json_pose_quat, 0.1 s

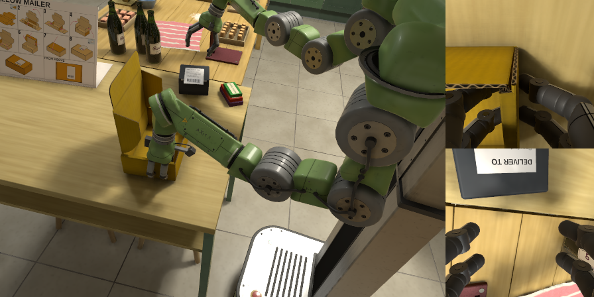R 663 -481 913, 33 17 -93, 88 30 37, 78, tips 18 -47 147, 18 47 147, -18 46 147, -18 -47 147. L 540 121 811, 12 3 -99, -17 99 0, 4, tips 18 3 146, 18 -16 146, -18 -15 146, -18 5 144. Base. Camera 219 668 1538, 17 -69 -70, -94 -33 9
{"right": {"position": [0.663, -0.481, 0.913], "rotation": [0.088, 0.566, 0.801, 0.171], "gripper": 0.078, "thumb": [0.018, -0.047, 0.147], "index": [0.018, 0.047, 0.147], "middle": [-0.018, 0.046, 0.147], "ring": [-0.018, -0.047, 0.147]}, "left": {"position": [0.540, 0.121, 0.811], "rotation": [0.060, -0.084, 0.995, 0.008], "gripper": 0.004, "thumb": [0.018, 0.003, 0.146], "index": [0.018, -0.016, 0.146], "middle": [-0.018, -0.015, 0.146], "ring": [-0.018, 0.005, 0.144]}, "base": [0.000, 0.000, 0.000]}

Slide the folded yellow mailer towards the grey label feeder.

{"right": {"position": [0.666, -0.477, 0.886], "rotation": [0.087, 0.565, 0.803, 0.171], "index": [0.018, 0.046, 0.147], "middle": [-0.018, 0.047, 0.146], "ring": [-0.018, -0.046, 0.147]}, "left": {"position": [0.540, 0.121, 0.810], "gripper": 0.000, "thumb": [0.018, -0.002, 0.143], "index": [0.018, -0.009, 0.143], "middle": [-0.018, -0.009, 0.143], "ring": [-0.018, -0.001, 0.142]}}
